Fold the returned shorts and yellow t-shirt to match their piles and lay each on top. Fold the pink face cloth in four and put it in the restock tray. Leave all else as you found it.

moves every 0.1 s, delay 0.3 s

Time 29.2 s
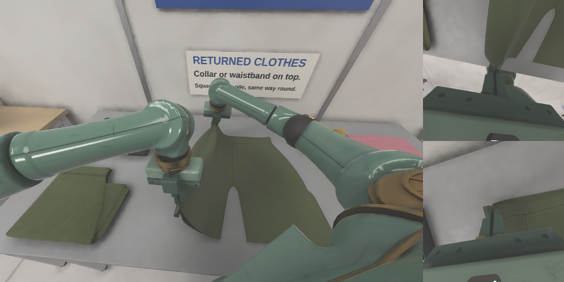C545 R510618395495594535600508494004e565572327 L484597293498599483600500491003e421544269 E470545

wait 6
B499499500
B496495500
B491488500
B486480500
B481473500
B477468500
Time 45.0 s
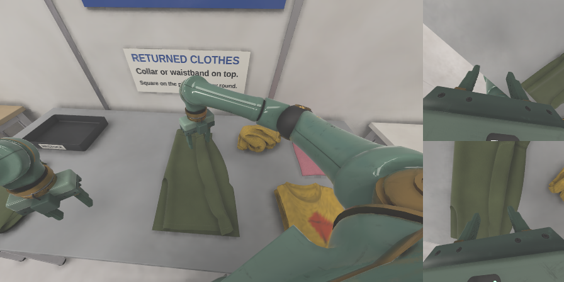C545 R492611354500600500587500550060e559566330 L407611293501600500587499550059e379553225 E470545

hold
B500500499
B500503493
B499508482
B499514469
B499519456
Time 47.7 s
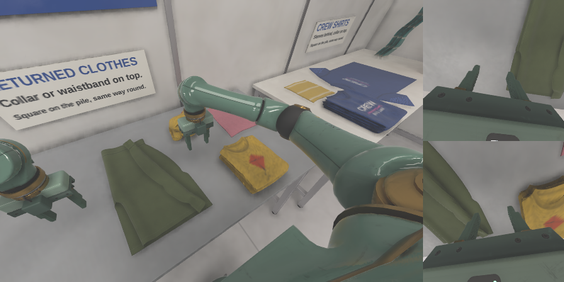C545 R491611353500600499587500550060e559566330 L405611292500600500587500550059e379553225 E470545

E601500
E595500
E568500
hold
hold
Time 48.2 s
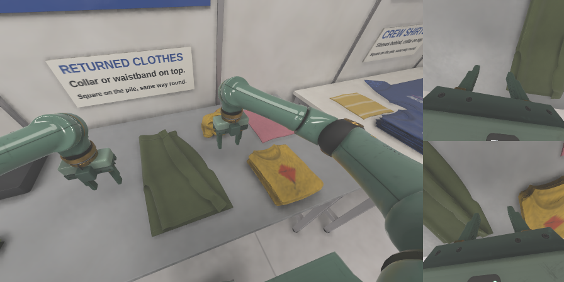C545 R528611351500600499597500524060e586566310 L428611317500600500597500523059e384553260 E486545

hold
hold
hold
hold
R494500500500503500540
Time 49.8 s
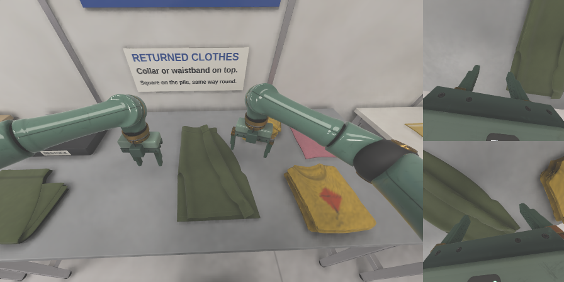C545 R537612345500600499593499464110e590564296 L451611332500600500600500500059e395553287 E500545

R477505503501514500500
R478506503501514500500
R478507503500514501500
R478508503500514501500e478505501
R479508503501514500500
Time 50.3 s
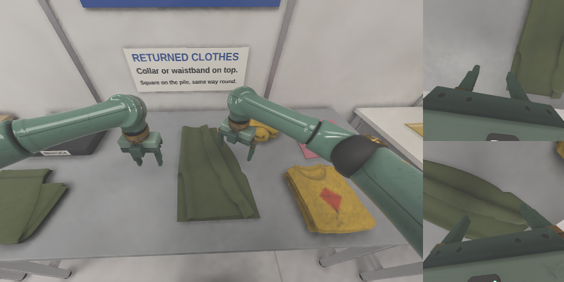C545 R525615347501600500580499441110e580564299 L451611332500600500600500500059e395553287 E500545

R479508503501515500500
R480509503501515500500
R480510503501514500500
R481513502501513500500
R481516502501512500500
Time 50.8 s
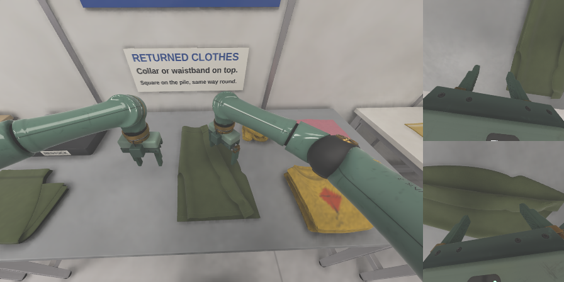C545 R514620349500600499562500421110e568565300 L451611332500600500600500500059e395553287 E500545

R482524502501510500500
R483530503500509501500
R487529502500507501500
R491522501501505500500
R495512500
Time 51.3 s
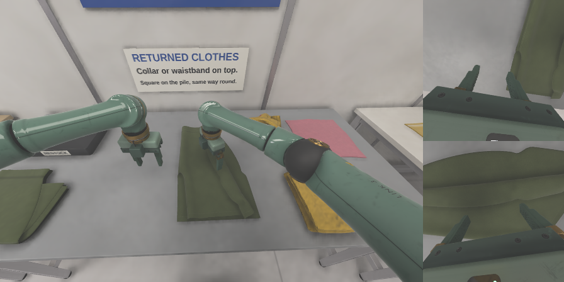C545 R503631351500600499542499409110e551568298 L451611332500600500600500500059e395553287 E500545

hold
hold
hold
hold
R500500500
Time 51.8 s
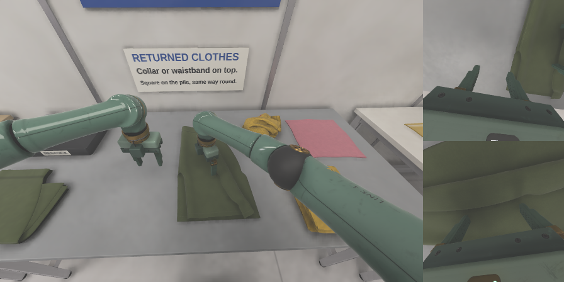C545 R500638351500600500538500407110e545569296 L451611332500600500600500500059e395553287 E500545

R500501500
R500502500
hold
R500501500
R500502499
R500502499
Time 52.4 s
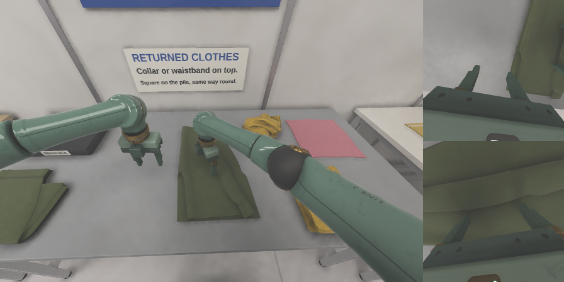C545 R500638351500600500538500407110e545569296 L451611332500600500600500500059e395553287 E500545

R501502500
R500501500
R500501500
R500502499
hold
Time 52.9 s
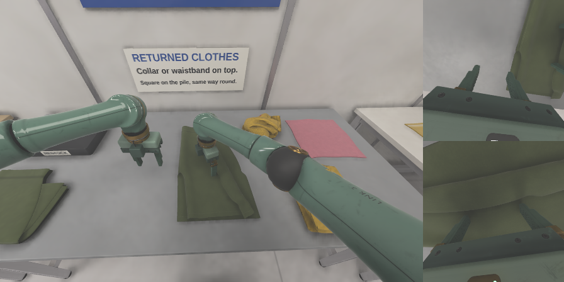C545 R501639351500600500538500407110e545569296 L451611332500600500600500500059e395553287 E500545

R500502500
R501502500
hold
R501501500
R500502500
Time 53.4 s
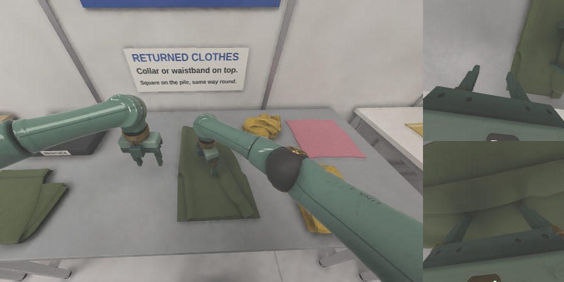C545 R501641352500600500538500407110e544570296 L451611332500600500600500500059e395553287 E500545

hold
R500502499
R500502499
R500502500
R500499500
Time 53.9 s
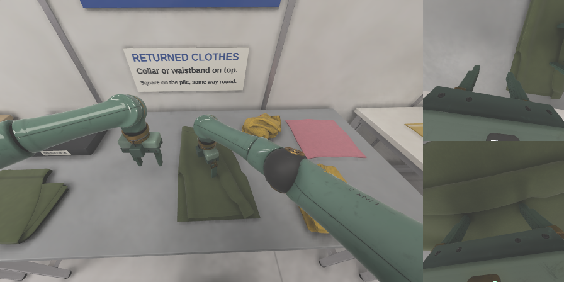C545 R501642352500600500538500407110e543570295 L451611332500600500600500500059e395553287 E500545

hold
hold
R500500499
hold
hold
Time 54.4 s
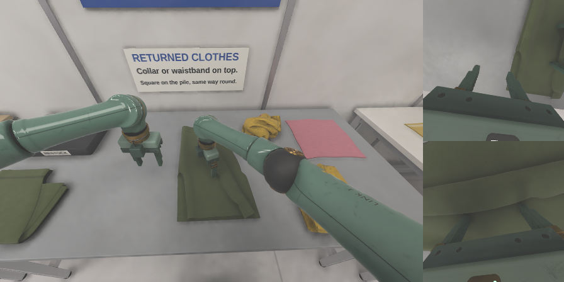C545 R501642352500600500538500407110e543570295 L451611332500600500600500500059e395553287 E500545

R502498499500501501500
R505497497
R509498496
R511499495
R512499495
R512499494
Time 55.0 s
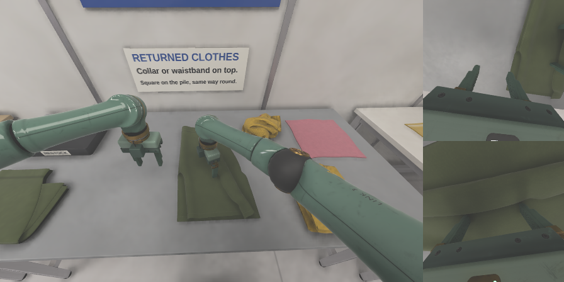C545 R503641351499600500537500407110e548572296 L451611332500600500600500500059e395553287 E500545

R512500494
R513500494
R513500495
R513500495
R513500494
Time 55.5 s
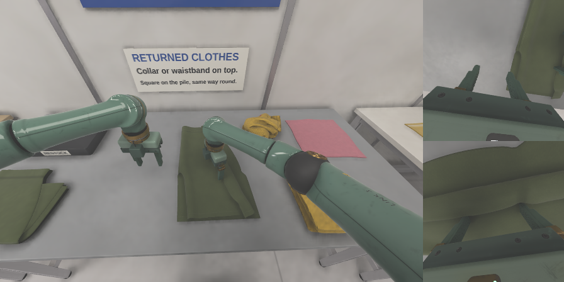C545 R508641348499600500537501407110e556574296 L451611332500600500600500500059e395553287 E500545

R513500493
R513500494
R513500494
R513499494
R513499495
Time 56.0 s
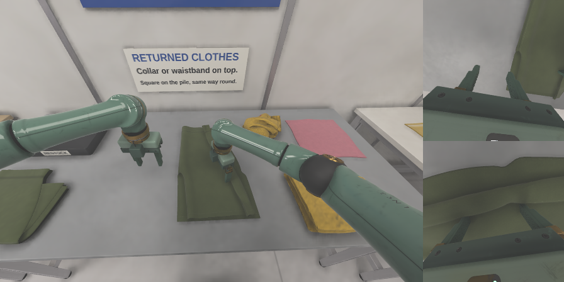C545 R515641346499600501537501407110e566576296 L451611332500600500600500500059e395553287 E500545

R513500495
R513500494
R513500494
R513499494
R513499494
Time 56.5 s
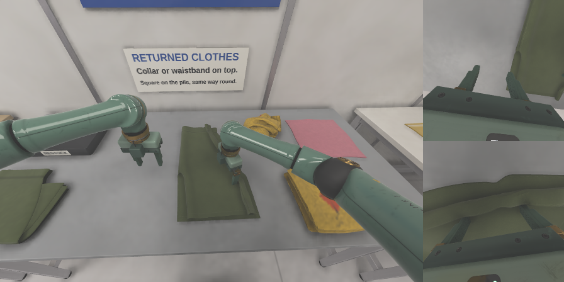C545 R522641343499600501537501407110e576577294 L451611332500600500600500500059e395553287 E500545

R514500494
R513500495
R512499495
R512499495
R512499494
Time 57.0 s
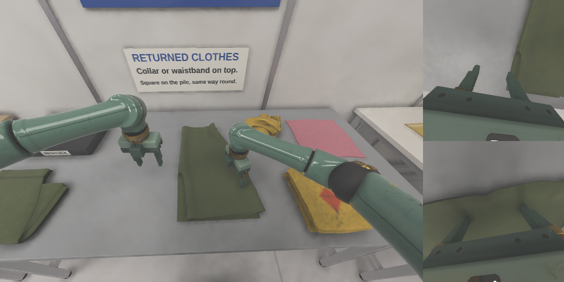C545 R529641340499600501537501407110e582578292 L451611332500600500600500500059e395553287 E500545

R512499495
R512498495
R512497495
R511494495
R510492495
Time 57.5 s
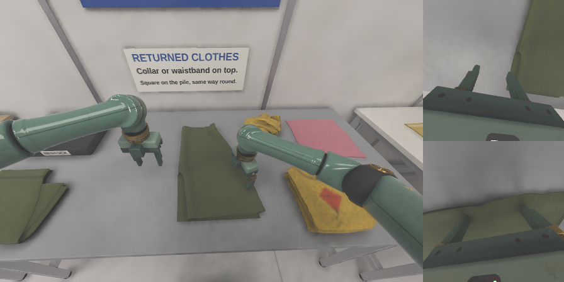C545 R535641338499600501537501407110e588578290 L451611332500600500600500500059e395553287 E500545

R509491496
R507492497
R506494498
hold
hold
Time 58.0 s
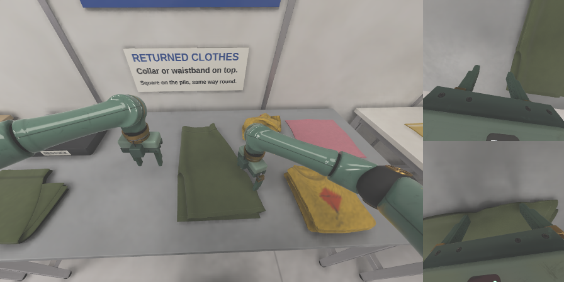C545 R540638335499600501537501407110e595576288 L451611332500600500600500500059e395553287 E500545

hold
R500497500500496500460 L501500500500502500503
R500494500500493500460 L502500500500504500500
R500492501500489500460 L503500500500506500500
R500491501500487500485 L504500501500507500500
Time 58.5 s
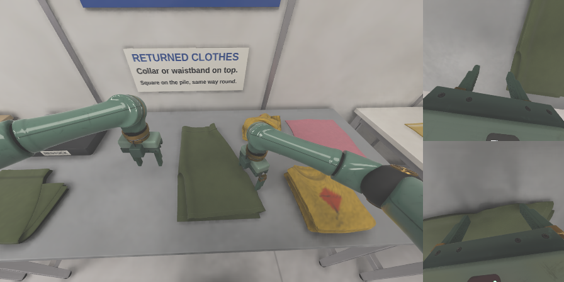C545 R541636335499600500539501408108e596575288 L451611333500600500600500499061e395553287 E500545

R500490501500485500500 L505501501500508500500
R500490501500484500500 L505501501500509500500
R500490501500484500500 L505502501500509500500
R500490501500485500500 L505502501500509500500
R500491501500485500500 L505501501500509500500
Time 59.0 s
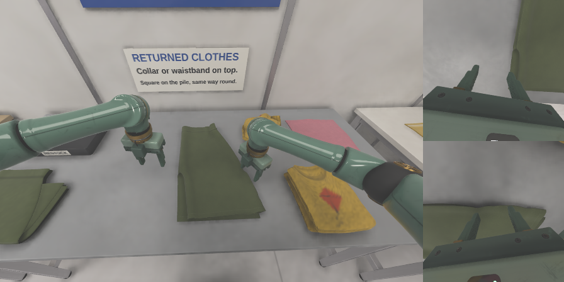C545 R541632336499600501557501418062e596574289 L453612333500600500599500487062e396554288 E500545

R499492501499484500500 L505501502500509500500
R499492502499484500500 L505501502500508500500
R499492502500484500500 L505502501501508500500
R499492502500485500500 L505502501501509500500
R499492501500485500500 L506501501500509500500
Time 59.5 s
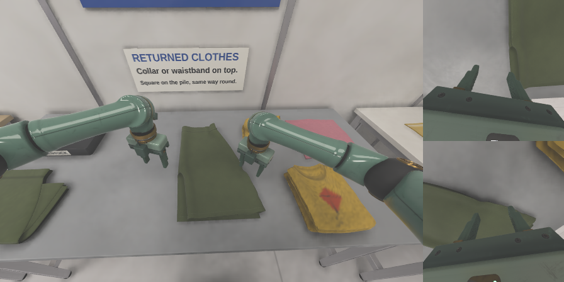C545 R541628336499600500578501438062e597572290 L455613334500600499596500471062e398555289 E500545

R499493502500484499500 L505501502500509500500
R499494502500484500500 L505502502500509499500
R499494501500485500500 L505502502500508499500
R499495501500485500500 L505502501500508500500
R499496502500484500500 L506502501500509500500
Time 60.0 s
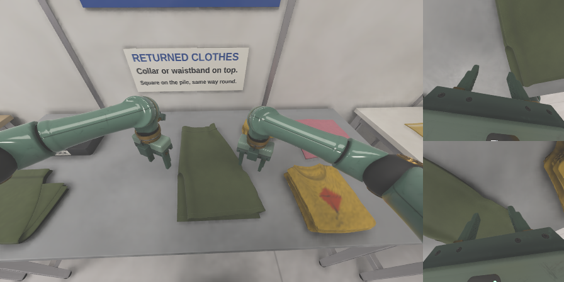C545 R540624338500600500593500463062e596570291 L458614335500600500590500456062e401557291 E500545

R499496502500484500500 L506502502500509500500
R499496502500485500500 L505502502500508500500
R499497502500485500500 L505502502501508500500
R499498502500484500500 L505502502501509500500
R499499501500484500500 L506502502500509500500
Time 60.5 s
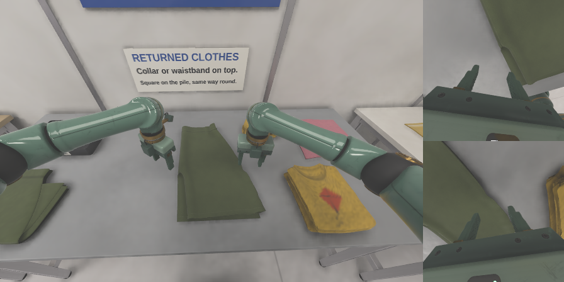C545 R540622339500600500600500490062e595570291 L461615336500600500582500442062e403558292 E500545

R499499502500485500500 L506502502500509500500
R499499502500486500500 L505502502500508500500
R499499501500491500500 L503502501
hold
hold
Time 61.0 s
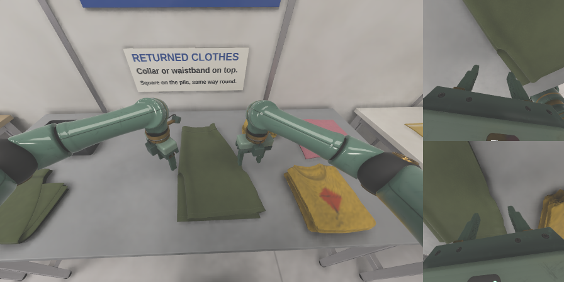C545 R539621340500600500598500518062e593570292 L464616337500600500571500430062e406560293 E500545

hold
R499500500501493500500 L502500501500504500500
R498501502501487500500 L504500502500508500500
R498501503501485500500 L506501503501509500500
R498500503500485499500 L506502503501508500500
R497500503500484499500e493505501 L506502503500508500500
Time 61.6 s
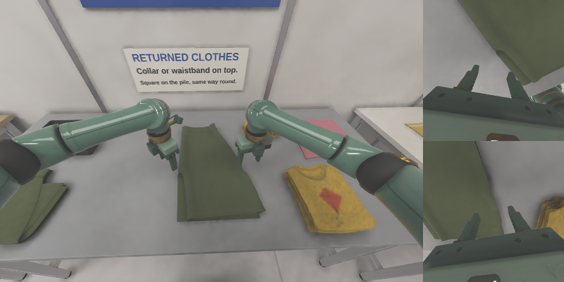C545 R539621340500600500596500527062e593570292 L465617338500600500568500427062e408561293 E500545

R497500503500484500500 L506501504500508500500
R497501503500484500500 L506502504500508500500
R497500504500484500500 L506502503500508500500
R496501503500484500500 L506502503500509500500
R496501503500485500500 L506502504501509500500
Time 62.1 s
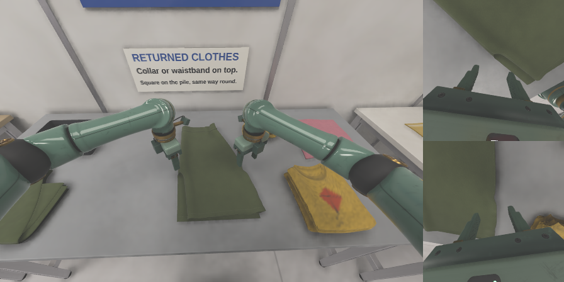C545 R538621342500600500585500553062e590572292 L468618340500600500556500417062e411562295 E500545

R496501504500485500500 L507503504501508500500
R496501504500485500500 L507503503500508500500
R496502503500484500500 L506503503500508500500
R496502502501484500500 L506503503500508500500
R496503502501484500500 L507504503500509500500
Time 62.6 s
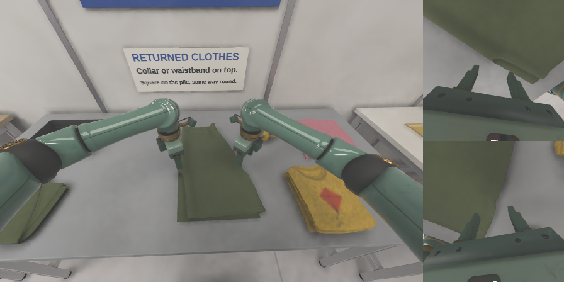C545 R536622345500600500564500577062e586573293 L472619342500600500541500409062e416564296 E500545

R496503503500485500500 L506504503500509500500
R495503503500485500500 L506505502501508500500
R495502502500484500500 L506505502501508499500
R496503501500484500500 L506506501500508500500
R496504501500484500500 L506506501500509500500
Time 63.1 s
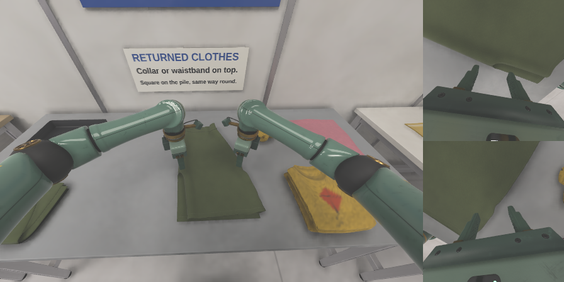C545 R534624346500600500542500591062e583574294 L474621344500600500528500404062e419565297 E500545

R495504501500485500500 L506507501500509500500
R495505500500485500500 L505509501500508500500
R496512500501487500500 L504515500501506500500
R496520500501489500500 L505521499501505500500
R496523499500492500500 L504523499500504500500
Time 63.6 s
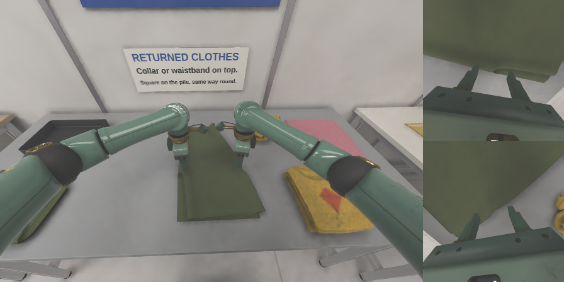C545 R531626347500600500515500599062e580575294 L478625345500600500513500401062e423567297 E500545

R497520500500494500500 L503521499
R499512499 L501512500500501500500
hold
hold
R500500500 L500499499
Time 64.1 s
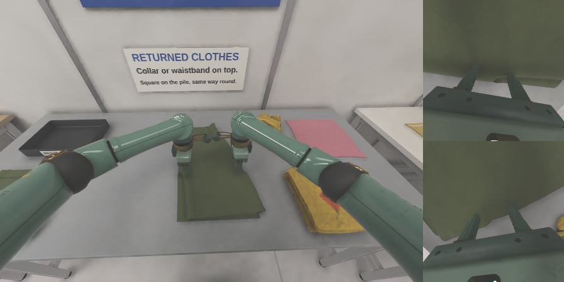C545 R529635347500600500496500600062e577579292 L480635345500600500504500400062e427573296 E500545

hold
hold
R499503499 L500504500
R498508499 L500508500
R497511499 L500511499
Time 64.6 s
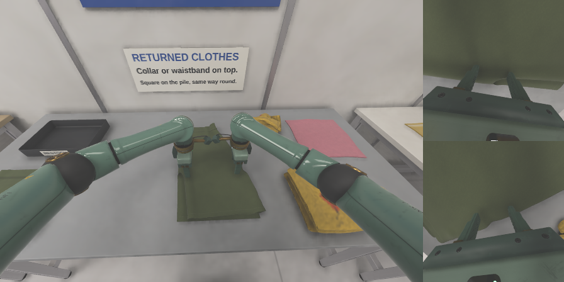C545 R529636347500600500496500600062e577580292 L480636345500600500504500400062e427573296 E500545

R497511500 L500510499501500499500
R498506500 L500506499
L500502500501500500497
L500500500500500500509
hold
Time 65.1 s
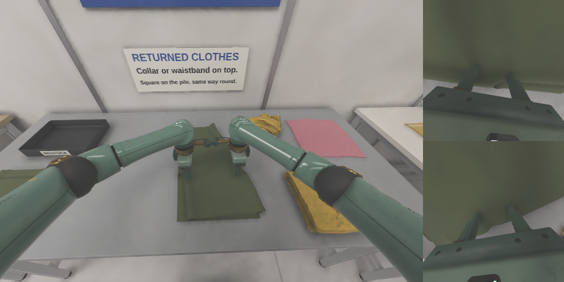C545 R528641347500600500496500600062e574581292 L480641345500600500504500400062e428576295 E500545

hold
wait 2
R500501499
R500502499 L500501499
R500503500 L500502499
R500503500 L500502499
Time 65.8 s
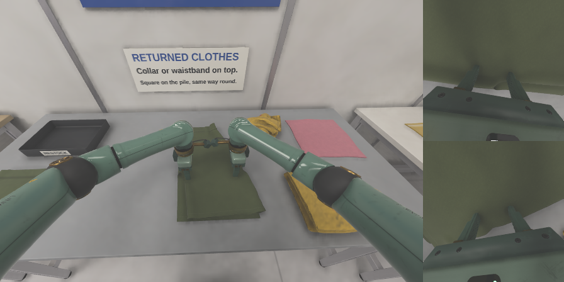C545 R528641347500600500496500600062e574581292 L480641345501600500504500400061e428576295 E500545

R500503499 L500502500
R500503499 L500503500
R500503500
hold
hold
